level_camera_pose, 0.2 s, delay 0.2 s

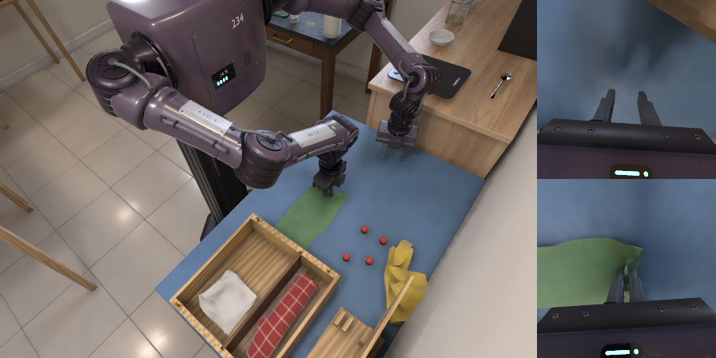R 99 887 583, -2 100 -2, 65 3 76, 7. L 306 837 678, 0 100 0, 94 0 -35, 35. Base. Camera 901, -8 80 59, 99 10 0
R525722396498600498565503576007 L577709419500600500594500465035 B500500500

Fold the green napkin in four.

R524723395497600498565504576002
